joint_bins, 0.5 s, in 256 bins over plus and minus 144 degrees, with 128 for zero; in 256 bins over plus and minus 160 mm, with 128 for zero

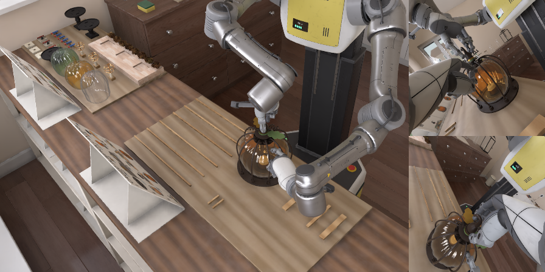R joints 97 11 -82 66 126 -107 -130, 559 74 1001, 0 0 -100, -90 -43 0, 36, tips 14 25 134, 26 77 135, 7 77 135, -11 44 71. L joints 54 34 -35 51 127 -103 -94, 626 169 890, -28 -52 -81, 38 71 -59, 0, tips 27 -85 102, 31 -119 131, 5 -44 70, -11 -41 63. Torso joints 738. Base. Camera 1386 620 1903, -51 -51 -69, -63 77 -10

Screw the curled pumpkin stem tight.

124 128 135 129 123 124 132 69 129 131 128 128 125 128 128 125 128 128 128 128 128 128 128 128 128 128 128 0 128 128 128 128 128 128 128 128 128 128 128 128 128 128 128 128
